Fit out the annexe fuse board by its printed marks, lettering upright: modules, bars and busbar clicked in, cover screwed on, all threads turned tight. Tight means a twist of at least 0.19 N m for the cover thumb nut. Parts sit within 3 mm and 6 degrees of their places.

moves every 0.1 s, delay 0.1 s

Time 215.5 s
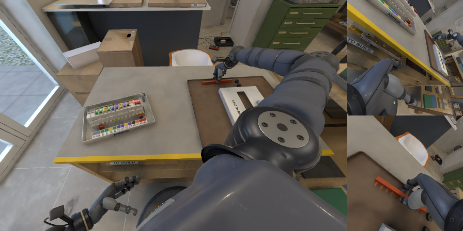C553 R570627417502599486486514598007t515536624i524559625m506559625r490540562l479540555e598551328 L467628262598518509516458411096t515512623i521394624m504394625r487393622l472396602e451625162 E457553

Rr500500497l500500498
hold
Rt501514495r500501498l500501498
hold
hold
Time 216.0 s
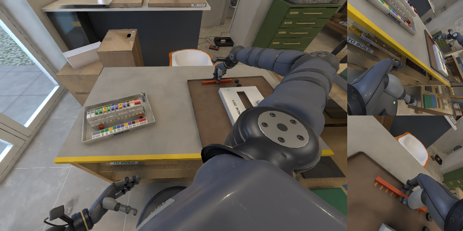C553 R570627417502599486486514598007t515536624i524559626m506558625r490540558l479540552e598551328 L467628262598518509516458411096t515512623i521394624m504394625r487393622l472396602e451625162 E457553

Rr499501499l500501499
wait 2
R494488496499496500500r500501499
R486476491499490500500
R471476483499480499500
R457482475498470499500
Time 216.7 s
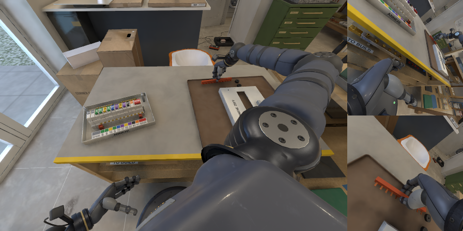C553 R567622415503599486479515597007t515536624i524559626m506558625r490542556l478542551e599551327 L467628262598518509516458411096t515512623i521394624m504394625r487393622l472396602e451625161 E457553

R448487470497464499500
R445489468497461499500
R444490467498460499500
R443490466498459499500
R443490465498459498500
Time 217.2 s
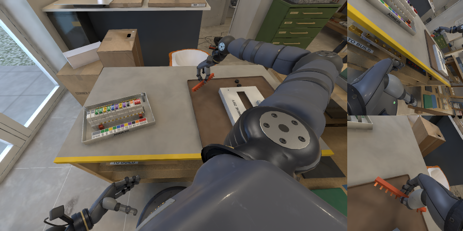C553 R540615400515598488424519562007t515536624i524559626m506558625r490542556l478542551e598550328 L467628262598518509516458411096t515512623i521394624m504394625r487393622l472396602e451625162 E457553

R443490466498460498500e477496521
R443491466499460498500e472493523 Le501497500
R444491465499460498500e467493523
R445490466500460498500e462494525
R445490466500460498500e458492524
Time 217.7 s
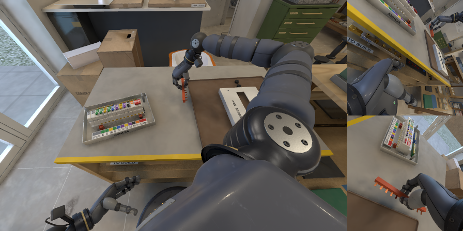C553 R507609380524597504404524484007t515536624i524559626m506558625r490542556l478542551e580547342 L467629262598518509516458411096t515512623i521394624m504394625r487393622l472396602e451625162 E457553

R446490465501460498500e453492523
R446491465501461498500e447493521
R446491466501461498500e445492517
R446491467502460498500e441492513
R447494466502460499500e437496509
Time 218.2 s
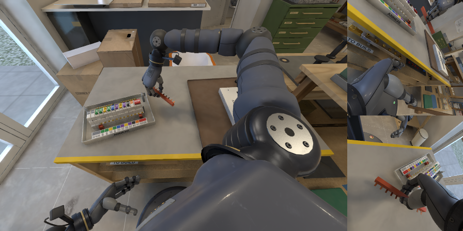C553 R476604362517596523443529423007t515536624i524559626m506558625r490542556l478542551e551542353 L467628262598518509516458411096t515512623i521394624m504394625r487393622l472396602e451625162 E457553

R447497465502461499500e435498504
R447499467502461500500e435498498
R448502468502461501500e435498492
R454510471502465501500
R463517476502472501500
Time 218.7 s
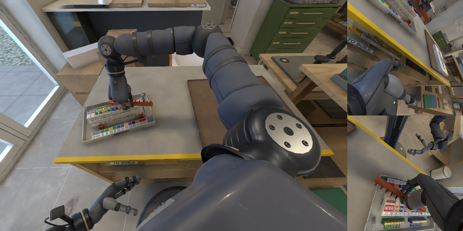C553 R446603344496594532511533406007t515536624i524559626m506558625r490542556l478542551e516542351 L467628262598518509516458411096t515512623i521394624m504394625r487393622l472396602e451625162 E457553

R477522485501482501500
R488522493501490501500
R495514497
R499505499500499500500
hold
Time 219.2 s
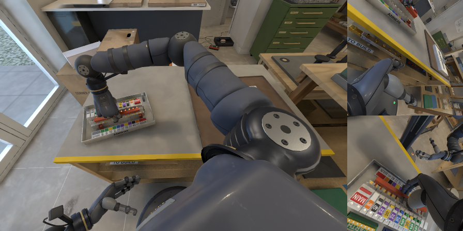C553 R437613338487594532533535412007t515536624i524559626m506558625r490542556l478542551e507547348 L467628262598518509516458411096t515512623i521394624m504394625r487393622l472396602e451625162 E457553

Rt501513496i499492497r500501499
hold
hold
R500507500496500497500
R500513501492500495500
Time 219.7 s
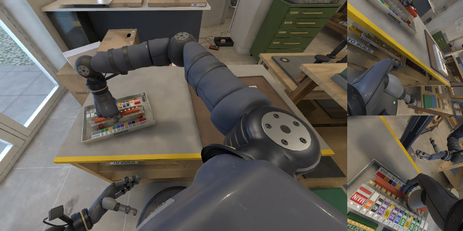C553 R437614338489595530534532411007t515536624i524558625m506558625r490543556l478542551e506548348 L467628262598518509516458411096t515512623i521394624m504394625r487393622l472396602e450625162 E457553

R499515501494500496500
R499512501e494504497
R500509500 Le500497499
R501507499500500500500
R501506499
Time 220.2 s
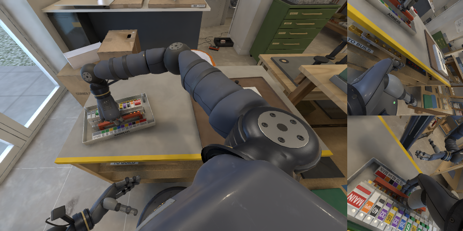C553 R437621338493597524535525410008t515535625i524557625m506557625r490543556l478542551e504553347 L467629262598518509516458411096t515512623i521394624m504394625r487393622l472396602e451625162 E457553

R499502500t501515495m500495498e498497499
R500503499 Le500500500
R501502497
R502502497
R501501497i499497499m500497499
